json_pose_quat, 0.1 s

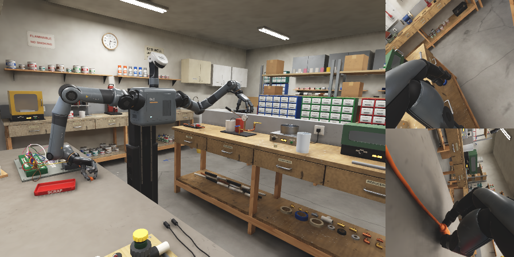R 97 -444 17, 69 -6 -72, 28 94 20, 3, tips 16 33 123, 25 60 125, 6 44 75, -13 41 67. L 332 638 356, 0 0 -100, -100 0 0, 96, tips 17 13 122, 29 -106 123, 6 -107 125, -18 -107 121. Base. Camera 1331 -830 503, -72 67 -17, 68 73 2
{"right": {"position": [0.097, -0.444, 0.017], "rotation": [0.373, 0.172, 0.911, 0.040], "gripper": 0.003, "thumb": [0.016, 0.033, 0.123], "index": [0.025, 0.060, 0.125], "middle": [0.006, 0.044, 0.075], "ring": [-0.013, 0.041, 0.067]}, "left": {"position": [0.332, 0.638, 0.356], "rotation": [0.001, 0.707, -0.707, 0.001], "gripper": 0.096, "thumb": [0.017, 0.013, 0.122], "index": [0.029, -0.106, 0.123], "middle": [0.006, -0.107, 0.125], "ring": [-0.018, -0.107, 0.121]}, "base": [0.000, 0.000, 0.000]}

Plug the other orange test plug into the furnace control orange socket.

{"right": {"position": [0.097, -0.446, 0.011], "rotation": [0.369, 0.171, 0.913, 0.035], "gripper": 0.000, "thumb": [0.017, 0.035, 0.123], "index": [0.025, 0.058, 0.125], "ring": [-0.013, 0.040, 0.066]}, "left": {"position": [0.332, 0.636, 0.358], "rotation": [0.000, 0.707, -0.707, 0.000]}}
